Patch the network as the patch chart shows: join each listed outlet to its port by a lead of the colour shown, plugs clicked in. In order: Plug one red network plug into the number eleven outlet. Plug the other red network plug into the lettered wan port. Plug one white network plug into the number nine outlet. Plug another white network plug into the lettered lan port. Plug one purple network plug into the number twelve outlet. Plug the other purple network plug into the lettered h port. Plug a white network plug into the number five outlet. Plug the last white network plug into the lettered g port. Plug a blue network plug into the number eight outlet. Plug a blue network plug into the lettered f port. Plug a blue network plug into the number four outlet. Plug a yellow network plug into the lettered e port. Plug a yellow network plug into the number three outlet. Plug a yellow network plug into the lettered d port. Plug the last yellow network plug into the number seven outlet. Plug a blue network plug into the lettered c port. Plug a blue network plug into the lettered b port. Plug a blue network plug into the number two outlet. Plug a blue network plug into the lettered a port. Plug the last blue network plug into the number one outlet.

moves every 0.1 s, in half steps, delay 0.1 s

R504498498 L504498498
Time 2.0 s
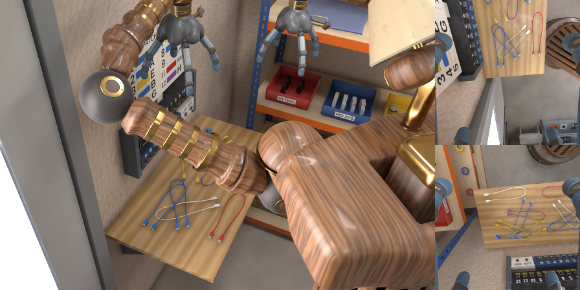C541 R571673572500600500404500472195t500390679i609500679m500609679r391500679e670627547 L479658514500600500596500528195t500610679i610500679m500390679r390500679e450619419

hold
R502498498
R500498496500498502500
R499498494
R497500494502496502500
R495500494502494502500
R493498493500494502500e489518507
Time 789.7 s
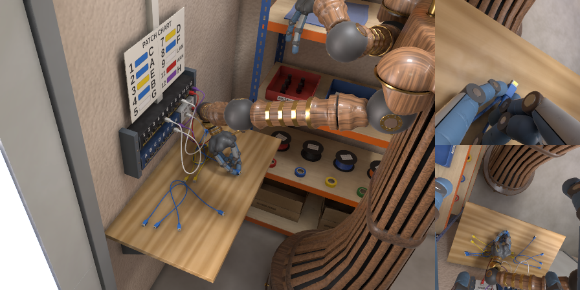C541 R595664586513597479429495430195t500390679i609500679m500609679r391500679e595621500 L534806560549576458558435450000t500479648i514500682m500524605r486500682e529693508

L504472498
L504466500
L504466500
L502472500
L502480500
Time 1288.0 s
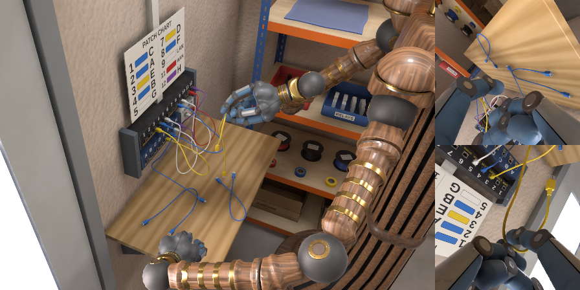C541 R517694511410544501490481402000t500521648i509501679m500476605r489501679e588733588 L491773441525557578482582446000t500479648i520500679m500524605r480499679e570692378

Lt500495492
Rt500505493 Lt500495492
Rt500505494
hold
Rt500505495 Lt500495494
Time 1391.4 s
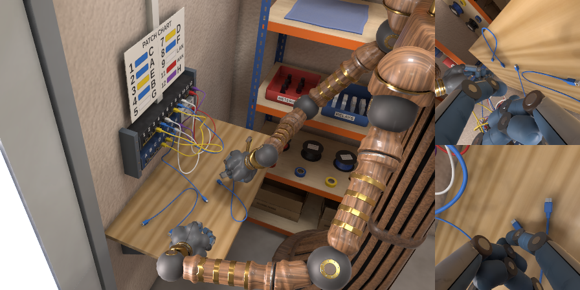C541 R522790538451576544548565441000t500521646i508502679m500475604r492501679e607747598 L499779457526552581484586451000t500479646i515500679m500525604r486500679e582719388

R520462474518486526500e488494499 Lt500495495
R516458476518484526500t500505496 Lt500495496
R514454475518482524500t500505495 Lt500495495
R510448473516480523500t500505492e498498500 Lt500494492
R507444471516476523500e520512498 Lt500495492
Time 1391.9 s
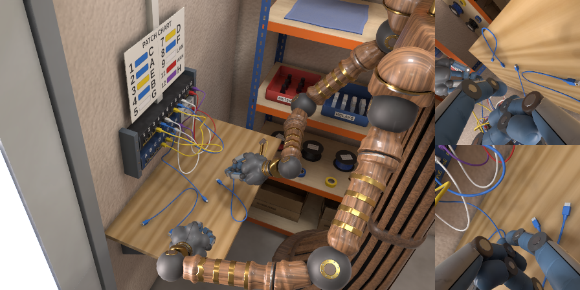C541 R526779531430555546538583459000t500521648i508502679m500476605r492501679e604745599 L499779457526552581484586451000t500479648i515500679m500524605r486500679e582720388

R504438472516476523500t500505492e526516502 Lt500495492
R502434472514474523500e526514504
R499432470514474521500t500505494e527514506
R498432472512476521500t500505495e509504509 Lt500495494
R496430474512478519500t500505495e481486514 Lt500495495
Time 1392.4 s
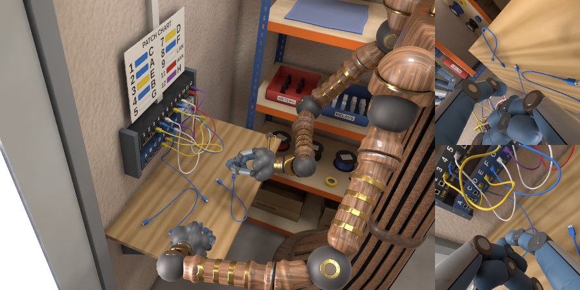C541 R525761522412533534528594480000t500521646i508502679m500476604r492501679e611749600 L499779457526552581484586451000t500479646i515500679m500525604r486500679e582719388

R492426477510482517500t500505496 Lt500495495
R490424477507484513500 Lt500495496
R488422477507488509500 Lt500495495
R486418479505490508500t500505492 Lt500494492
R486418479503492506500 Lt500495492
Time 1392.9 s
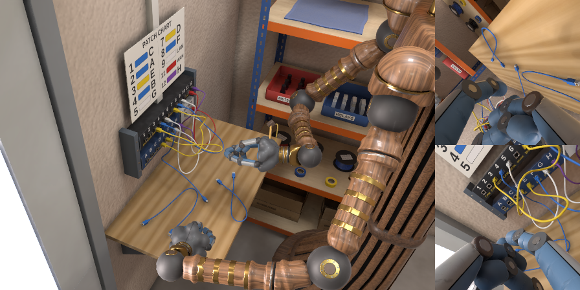C541 R522738514404518520517598492000t500521648i508502679m500476605r492501679e603743602 L499779457527552581484586451000t500479648i515500679m500524605r486500679e582719388

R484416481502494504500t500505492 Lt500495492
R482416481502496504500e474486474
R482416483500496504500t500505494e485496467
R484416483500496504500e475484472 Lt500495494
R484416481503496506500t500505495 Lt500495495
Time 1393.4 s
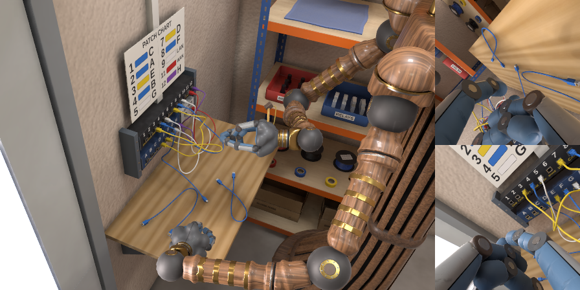C541 R517717509403515516515599494000t500521646i508502679m500476604r492501679e595738596 L499779457527552581484586451000t500479646i515500679m500525604r486500679e582720388

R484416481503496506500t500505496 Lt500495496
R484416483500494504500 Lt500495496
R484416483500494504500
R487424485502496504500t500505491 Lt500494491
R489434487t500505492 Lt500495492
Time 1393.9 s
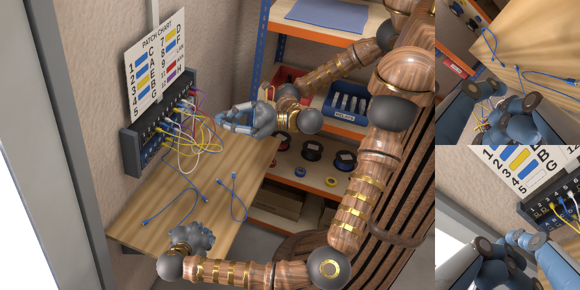C541 R511694503401512512512599496000t500521648i508502679m500476605r492501679e584728590 L499779457527552581484586451000t500479648i515500679m500524605r486500679e582719388

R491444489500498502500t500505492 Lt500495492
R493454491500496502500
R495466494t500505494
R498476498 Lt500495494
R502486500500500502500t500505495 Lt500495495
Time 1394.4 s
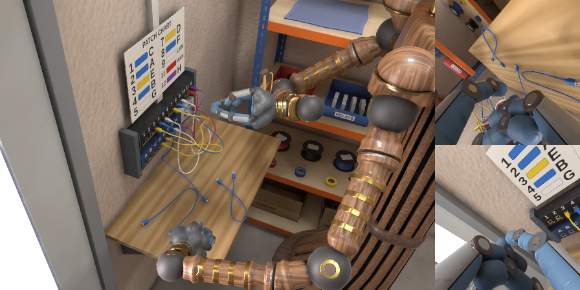C541 R508680500401511510511599498000t500521646i508502679m500476604r492501679e576720585 L499779457526552581484586451000t500479646i515500679m500525604r486500679e582719388

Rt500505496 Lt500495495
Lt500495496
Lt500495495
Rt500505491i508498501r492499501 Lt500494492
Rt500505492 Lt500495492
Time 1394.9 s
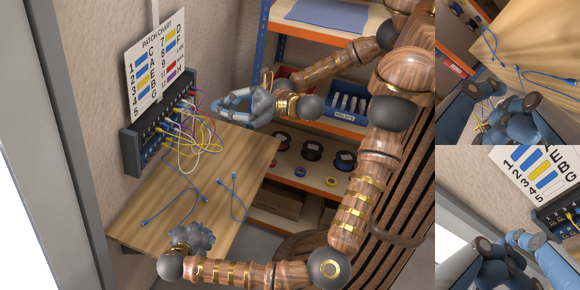C541 R508679499401510510510599498000t500521648i508502679m500476605r492501679e576719585 L499779457526552581484586451000t500479648i515500679m500524605r486500679e582719388

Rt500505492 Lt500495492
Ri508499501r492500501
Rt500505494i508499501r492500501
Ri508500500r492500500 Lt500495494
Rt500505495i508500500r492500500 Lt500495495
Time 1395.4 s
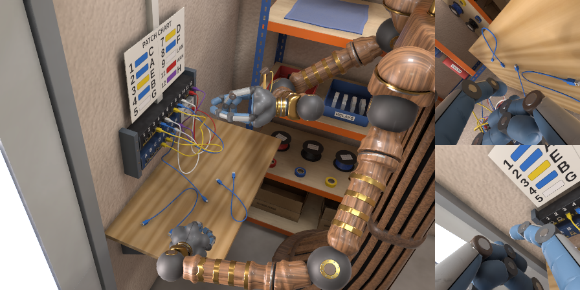C541 R508679499401510510510599498000t500521646i520500681m500476604r480500680e576719585 L499779457526552581484586451000t500479646i515500679m500525604r486500679e582719388

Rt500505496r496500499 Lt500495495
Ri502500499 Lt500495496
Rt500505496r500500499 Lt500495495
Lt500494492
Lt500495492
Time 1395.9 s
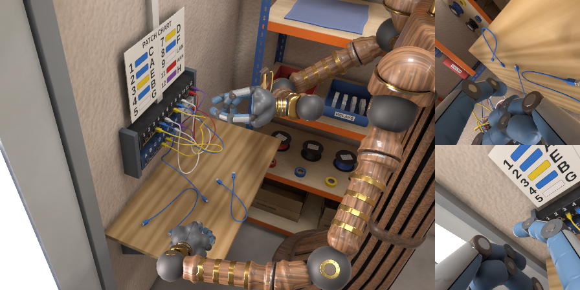C541 R508679499401510510510599498000t500521650i525500679m500476605r475500679e576719585 L499779457526552581484586451000t500479648i515500679m500524605r486500679e582719388

Rt500505492 Lt500495492
R504500502
R507510505500500498500
R511524509498502496500t500505494 Lt500495494
R515538513497506494500 Lt500495495
R518552517497508492500t500505495e536544493 Lt500495496
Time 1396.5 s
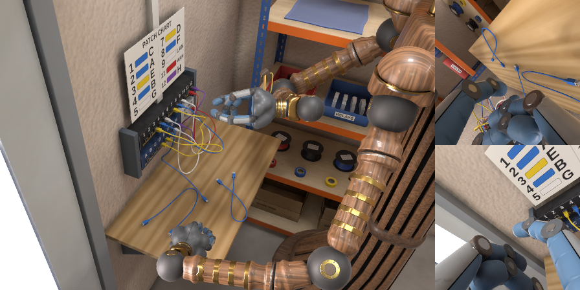C541 R508682500401512511512599497000t500521648i525500679m500476604r475500679e577721585 L499779457526552581484586451000t500479646i515500679m500525604r486500679e582719388

R520568522495508490500t500505495e555564491 Lt500495496
R524578524495510490500t500505495e556560497
R527586528495512488500 Lt500494491
R529596530493512487500t500505492 Lt500495492
R529600530491512487500 Lt500495492
